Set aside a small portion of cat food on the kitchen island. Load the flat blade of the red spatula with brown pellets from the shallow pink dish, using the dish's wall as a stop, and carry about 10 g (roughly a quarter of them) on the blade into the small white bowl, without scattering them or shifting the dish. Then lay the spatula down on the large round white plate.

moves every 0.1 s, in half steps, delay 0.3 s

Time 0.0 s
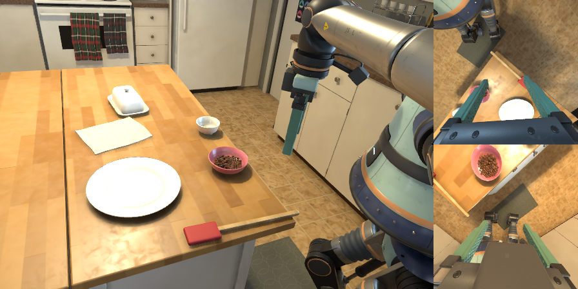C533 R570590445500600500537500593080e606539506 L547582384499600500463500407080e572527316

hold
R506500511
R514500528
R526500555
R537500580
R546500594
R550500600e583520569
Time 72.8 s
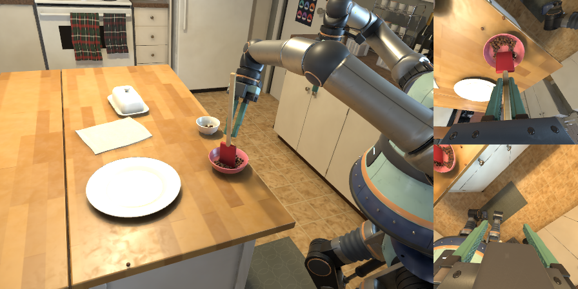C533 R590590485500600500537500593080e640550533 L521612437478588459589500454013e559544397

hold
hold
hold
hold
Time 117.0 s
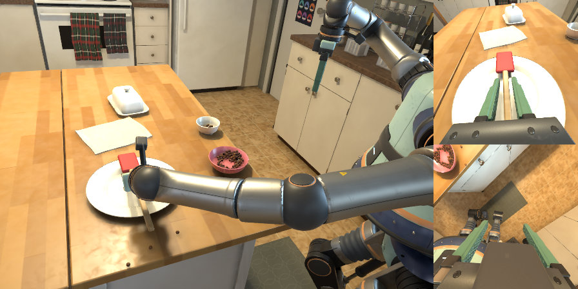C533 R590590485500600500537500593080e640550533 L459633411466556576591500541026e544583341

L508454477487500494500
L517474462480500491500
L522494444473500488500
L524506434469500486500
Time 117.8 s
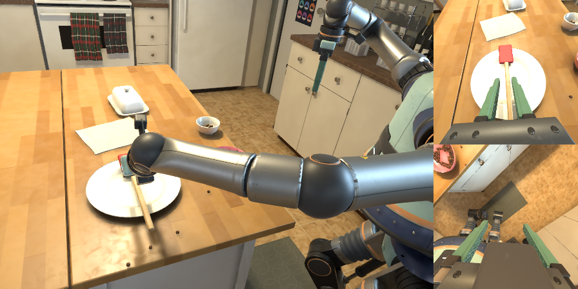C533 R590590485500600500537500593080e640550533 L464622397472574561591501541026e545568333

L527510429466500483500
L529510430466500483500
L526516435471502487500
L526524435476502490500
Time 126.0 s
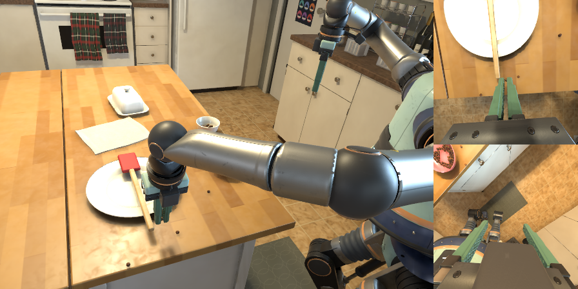C533 R590590485500600500537500593080e640550533 L485628371491598519591501541006e550557323

L549496593503500499500
L548496591
L549496593502500501500
L549498592502500501500e490482552
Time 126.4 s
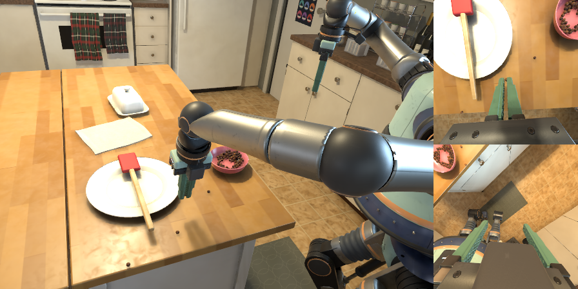C533 R590590485501600500537500593080e640550533 L495627391490598520591501541006e549553329

L549496592e492480558
L548496591503500499500e492486562
L546498590e496488564
L548500591502500501500
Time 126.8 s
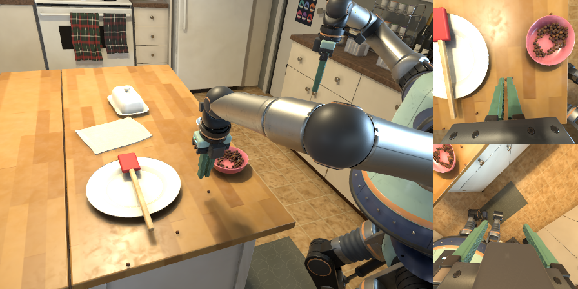C533 R590590485501600500537500593080e640550533 L506627411490597521591500541006e547549339

L543504582
L538514569502500501500
L523530543
L510542522
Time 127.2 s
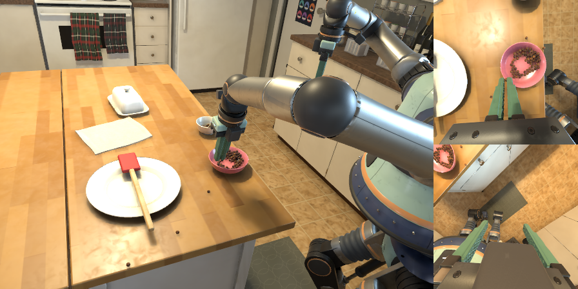C533 R590591485501600500537500593080e640550533 L516626431490597522591500541006e546546354

L503542508
L502530501
L500516500
hold
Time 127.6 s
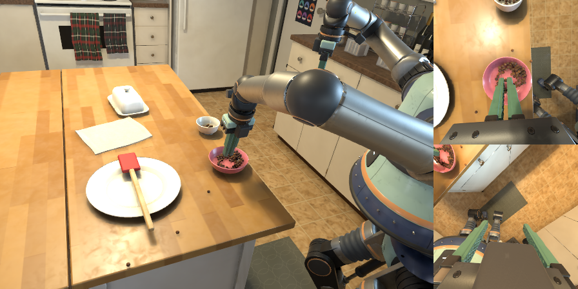C533 R590590485500600500537500593080e640550533 L522632441490597523591500541006e545549363

hold
hold
L501498498502500501514
hold
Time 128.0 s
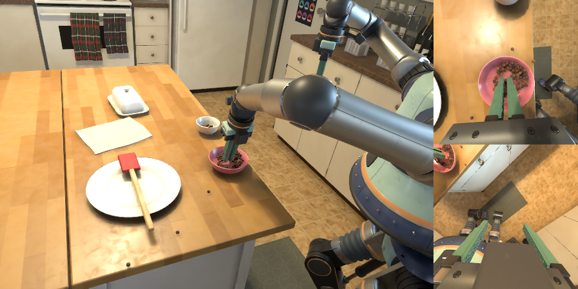C533 R590590485500600500537500593080e640550533 L522636441490597523591500541006e545551364

L500500500500500500500
hold
hold
hold
L500484500
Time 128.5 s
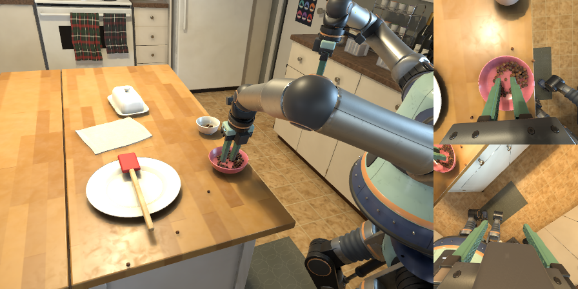C533 R590590485500600500537500593080e640550533 L522636441489597523591500542020e545551363

L497468497
L490456483
L480456465
L465468441
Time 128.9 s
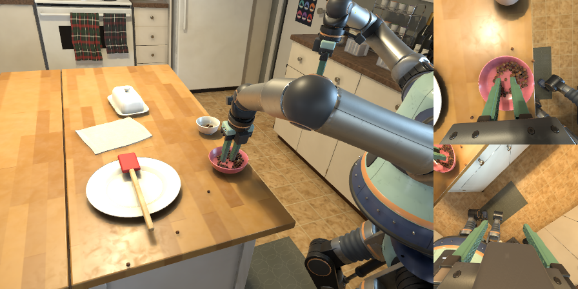C533 R590590485500600500537500593080e640550533 L522635441489597523591500541020e545550363

L455486419e503496434
L451496408
L449500408
L448502409500500500500
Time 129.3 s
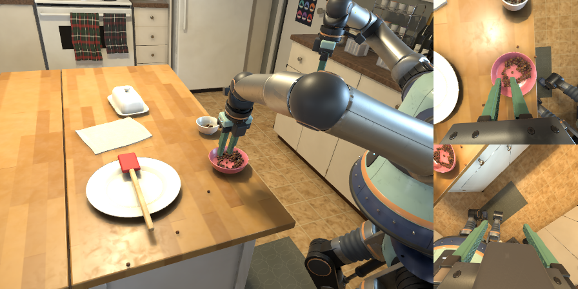C533 R590590485500600500537500593080e640550533 L517626434489597523591500541020e545547355

L447500407
L447500407
L447500407500500500500
L445500406e513516455
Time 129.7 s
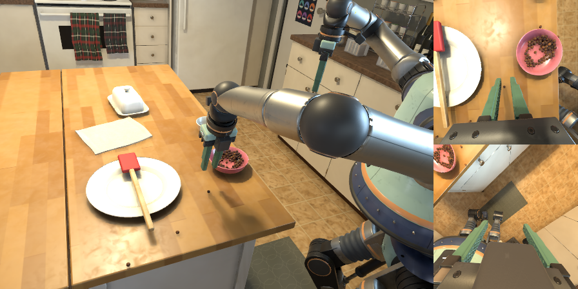C533 R590590485500600500537500593080e640550533 L505626411489597524591500541020e547550337

L447498407e512514464
L447498407e511514470
L448500409502500501500e508514477
L449500408
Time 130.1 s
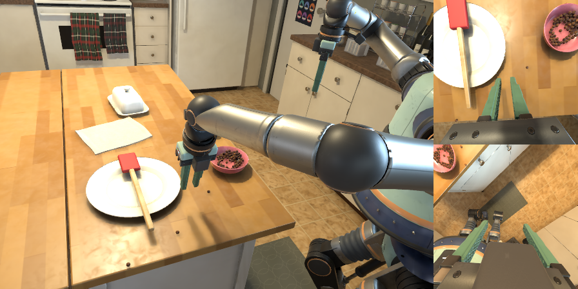C533 R590590485500600500537500593080e640550533 L495626394489596524591500541020e549553329

L446500404
L447500407
L449502412
L454510421
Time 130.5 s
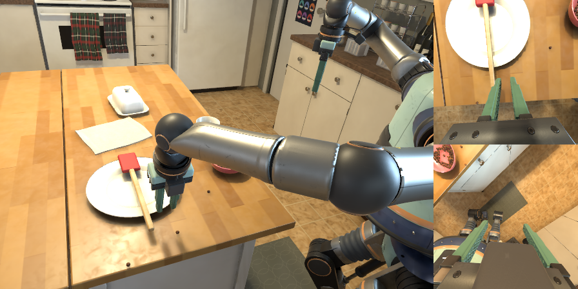C533 R590591485500600500537500593080e640550533 L483626373489596525591499541020e551557323

L463522436
L477540462
L490556483
L495552496
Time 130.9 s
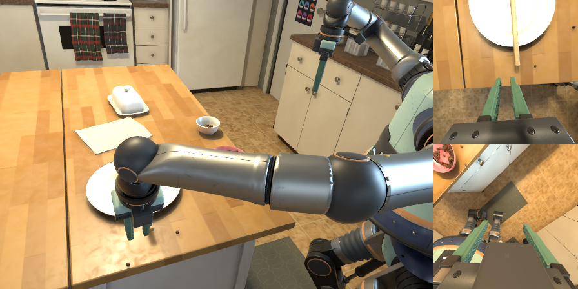C533 R590590485500600500537500593080e640550533 L473626354490596525591499541020e549562326

L498536499
L500518500
hold
hold
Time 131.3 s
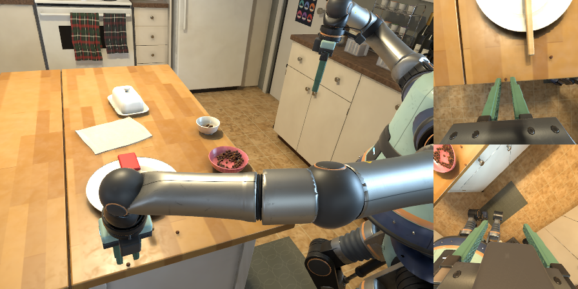C533 R590590485500600500537500593080e640550533 L470636349490596525591499541020e546569329

hold
L499502502
L499504502
L499508502
L499508502
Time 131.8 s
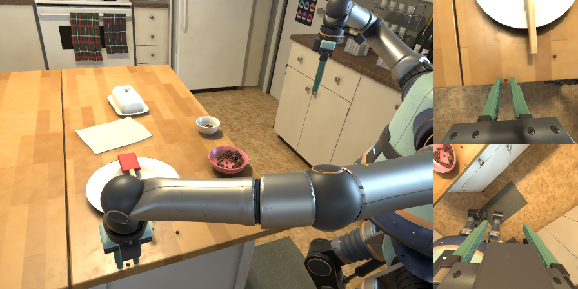C533 R590590485500600500537500593080e640550533 L470639349489596525591500541020e546570329

L499508502
L499508502
L500508500
L500508500
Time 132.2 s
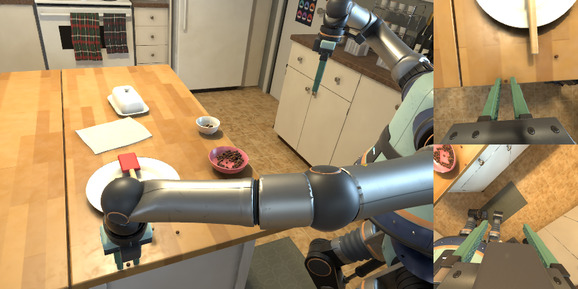C533 R590590485500600500537500593080e640550533 L470640349489596525591500541020e546571330

L500500500
hold
hold
hold
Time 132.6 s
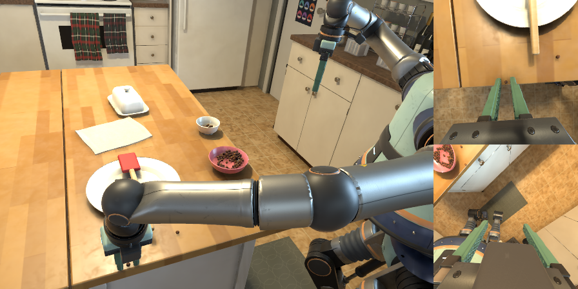C533 R591590485500600500537500593080e640550533 L469641350489596525591500541020e546571330

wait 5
L500498500500500500489
hold
hold
hold
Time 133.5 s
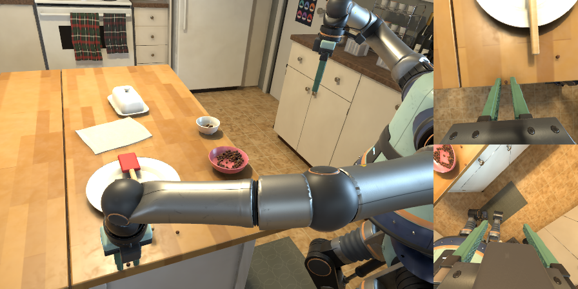C533 R590590485500600500537500593080e640550533 L469641350489596525591500541020e546571330

hold
hold
L500488500
L500474500
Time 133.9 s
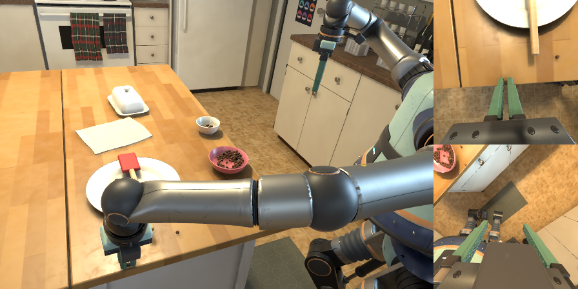C533 R590590485500600500537500593080e640550533 L469641350489596525591500541007e546571330

L500454500
L502442505
L511444520
L523456538
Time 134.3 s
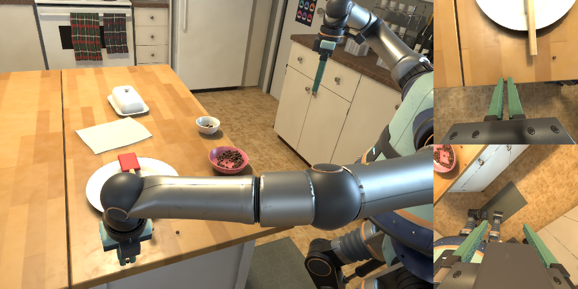C533 R590590485500600500537500593080e640550533 L469637350489596525591500541007e546570329

L535476559
L545492577
L552498586
L555500589e507480494
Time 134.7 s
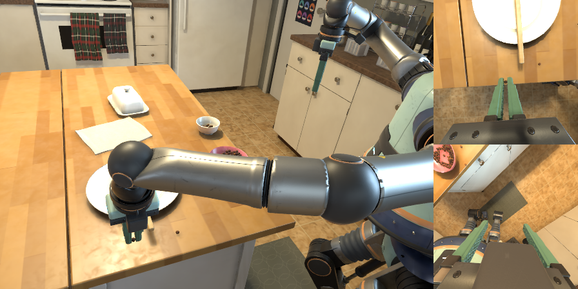C533 R590590485500600500537500593080e640550533 L474626358489596525591500541007e549562324

L553500589e502478505
L554500591
L552500591
L553500589500500500500
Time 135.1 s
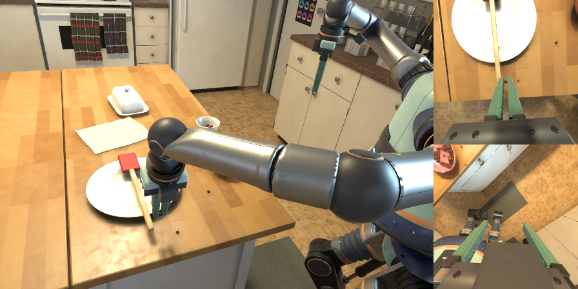C533 R590590485501600500537500593080e640550533 L484626374489596524591500542007e551558322

L551498588
L551500588e489480541
L554500591
L553500589
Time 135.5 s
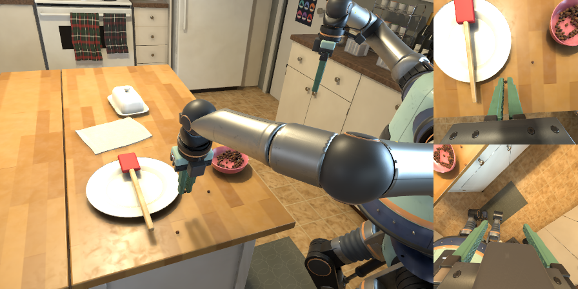C533 R590590485501600500537500593080e640550533 L495625393488596524591501542007e550555326

L553500589
L553500589
L552500591500500500500
L551502588e496482575
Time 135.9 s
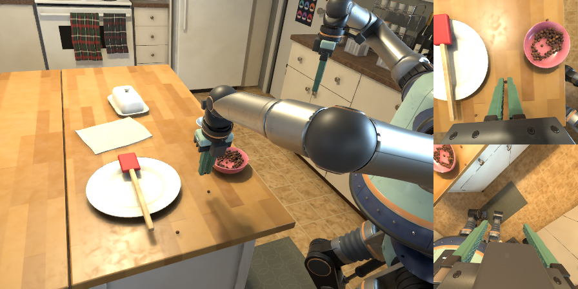C533 R590590485501600500537500593080e640550533 L508626415489596524591500542007e547550339

L548508580e497488571
L539514565500500500500
L525532542
L511544520
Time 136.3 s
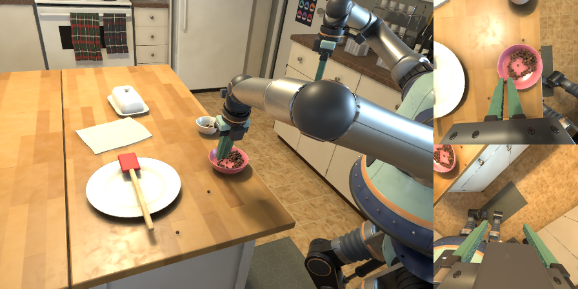C533 R590590485500600500537500593080e640550533 L518626432488596524591501542007e545548351

L504542506
L502528501
L500514500
hold
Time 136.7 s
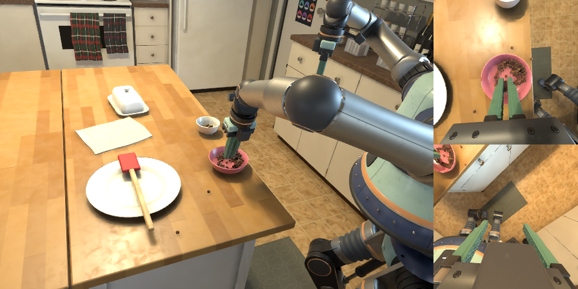C533 R590590485500600500537500593080e640550533 L522633440489597524591500541007e545550360

hold
L500500500
hold
hold
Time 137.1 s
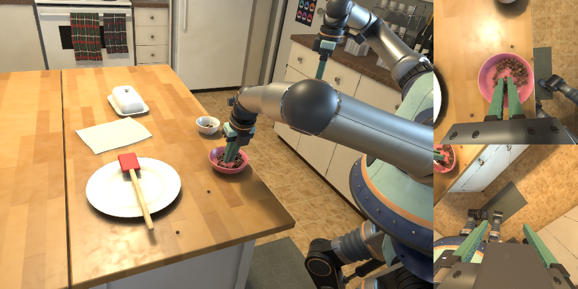C533 R590590485500600500537500593080e640550533 L522636440489596524591500541007e544551361

L500500500500500500513
hold
hold
hold
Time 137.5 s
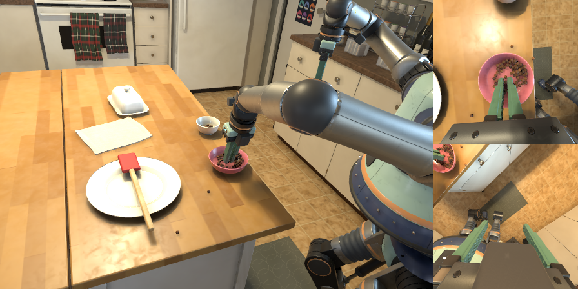C533 R590590485500600500537500593080e640550533 L522636440489596524591500541007e544551361

hold
hold
L500486500
L499472497
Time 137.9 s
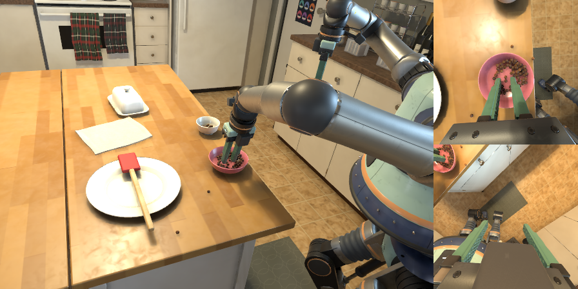C533 R590590485500600500537500593080e640550533 L522636440489596524591500541020e544551361

L493458486
L486452472
L477466448498500499500
L467484426
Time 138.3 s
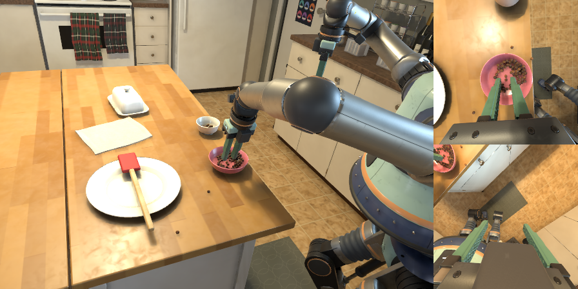C533 R590590485500600500537500593080e640550533 L522632439489596524591500541020e544550360

L460496412498500499500e506502431
L459498410496500498500e509504434
L460500408e511508435
L460500408e512512438
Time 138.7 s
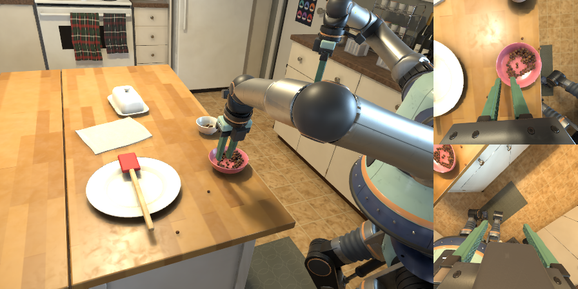C533 R590590485500600500537500593080e640550533 L515626424489597523591501542020e546548346

L460500408498500499500e515512441
L458500407e514514447
L457500409496500498500
L458500407
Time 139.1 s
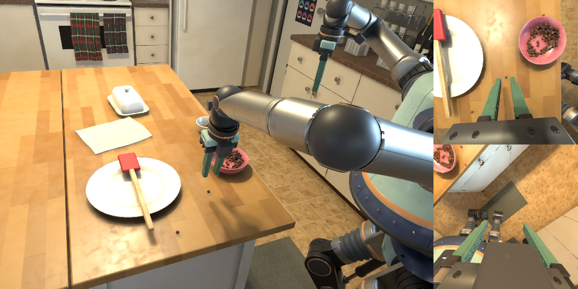C533 R590590485500600500537500593080e640550533 L507626404490597522591500541020e549550332

L461500411
L460502412498500499500
L466512428
L474528445
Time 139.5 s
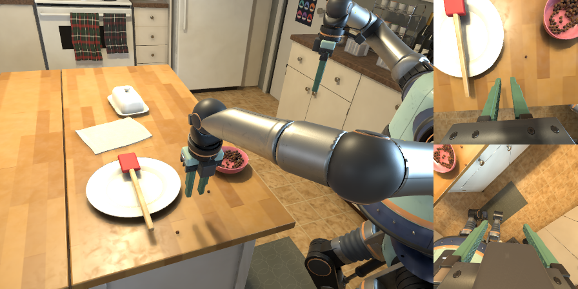C533 R590590485500600500537500593080e640550533 L498626387490597520591500541020e551553325

L486544468
L494554489
L499548497
L500532500
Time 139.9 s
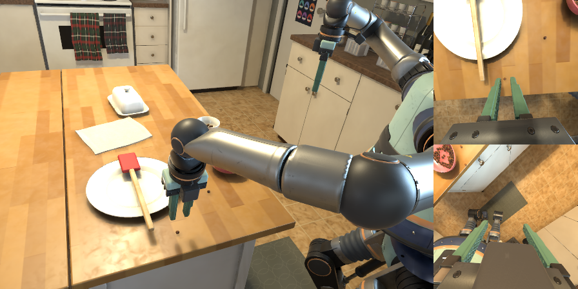C533 R590590485500600500537500593080e640550533 L492631372491598520591500541020e553558319

L502514501
hold
L500500500
hold
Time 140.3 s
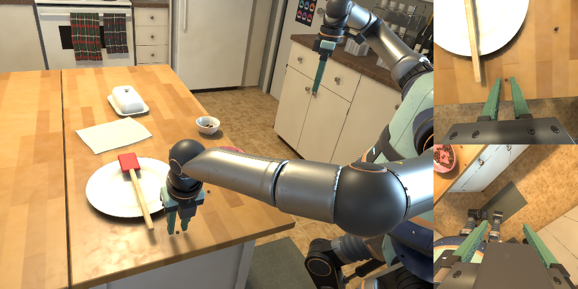C533 R590590485500600500537500593080e640550533 L492638372491598519591500541020e552561319

hold
L499504502
L501508503
L501508503
L501508503
L499508502
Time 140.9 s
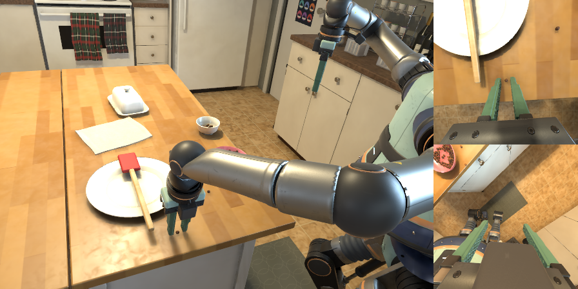C533 R590590485500600500537500593080e640550533 L492639372491598520591500541020e552561319

L500508500
L500508500
L500508500
L500500500
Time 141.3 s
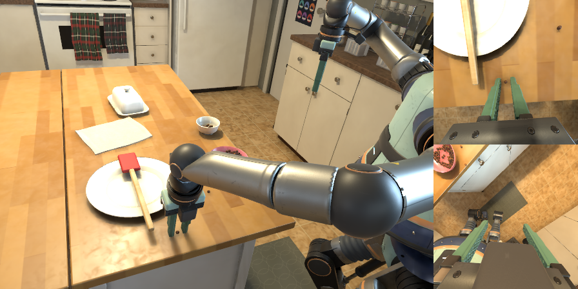C533 R590590485500600500537500593080e640550533 L492641373491598520591500541020e552562320

hold
hold
hold
hold
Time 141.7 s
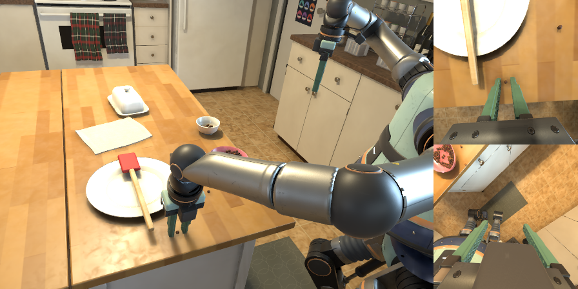C533 R590590485500600500537500593080e640550533 L492641373491598519591500541020e552562320

hold
hold
hold
L500498500
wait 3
L500500500498500499488
hold
L500500500500500500500
hold
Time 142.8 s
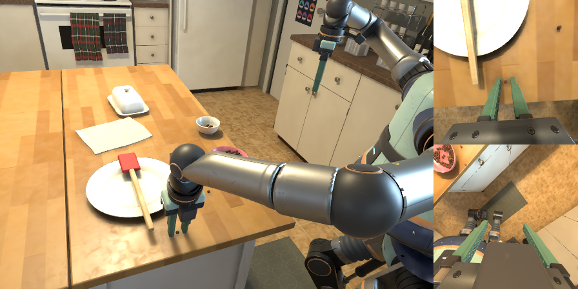C533 R590590485500600500537500593080e640550533 L492641373491598520591500541020e552562320

hold
hold
hold
hold
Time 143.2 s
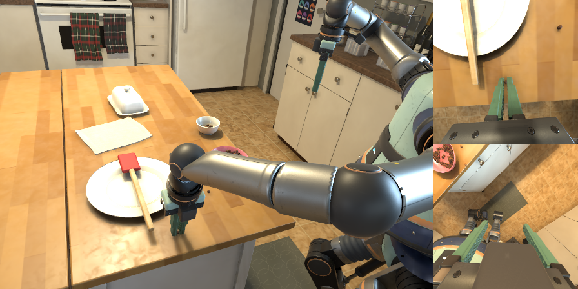C533 R590590485500600500537500593080e640550533 L492641373491598519591500541006e552562320

hold
hold
L500498500
L500488500
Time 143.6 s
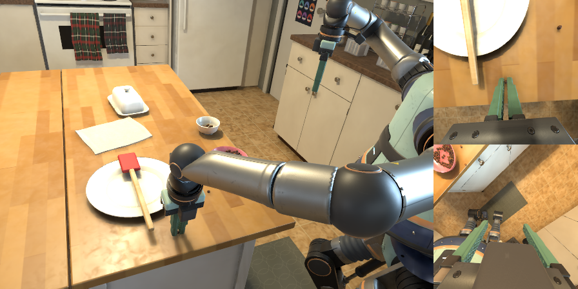C533 R590590485500600500537500593080e640550533 L492641373491598519591500541006e552562320

L499474502
L499454502
L502440505
L510444522
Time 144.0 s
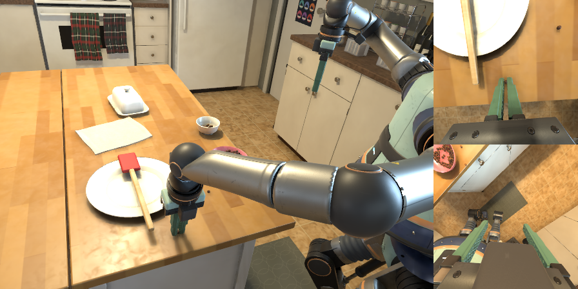C533 R590590485500600500537500593080e640550533 L492639373491598519591500541006e552561319

L518460543
L527478569502500501500
L536490588
L540498594e483480543
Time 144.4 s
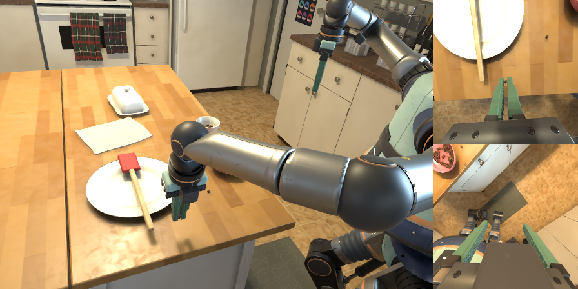C533 R590590485500600500537500593080e640550533 L493629375491598519591500541006e553558319

L542500595502500501500e483478549
L541500596
L541500596
L542500599503500499500
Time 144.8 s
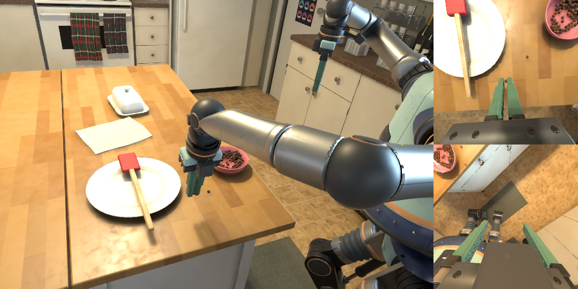C533 R590590485500600500537500593080e640550533 L500626392490598520591501541006e550554326

L541500596
L540500594504500502500
L538502593e494490569
L536506588e497492573
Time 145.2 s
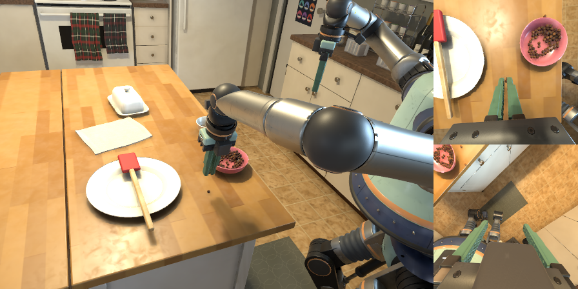C533 R590590485501600500537500593080e640550533 L510626416490597521591500542006e546551342

L531514575502500501500
L521532546
L510544522
L504542506
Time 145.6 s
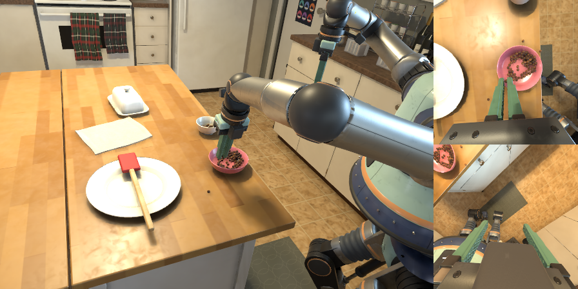C533 R590590485500600500537500593080e640550533 L517626433489597522591500542006e545549354

L501532503
L500514500
L500504500
hold
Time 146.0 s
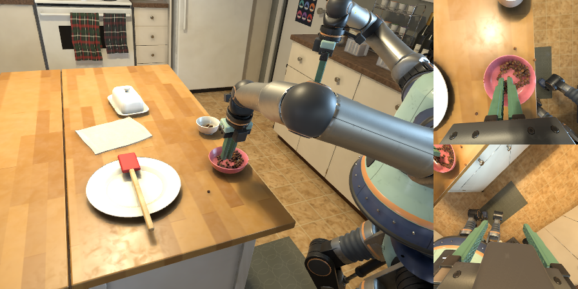C533 R590590485500600500537500593080e640550533 L520634440489597523591500542006e544553361

hold
L500500500500500500514
hold
hold
hold
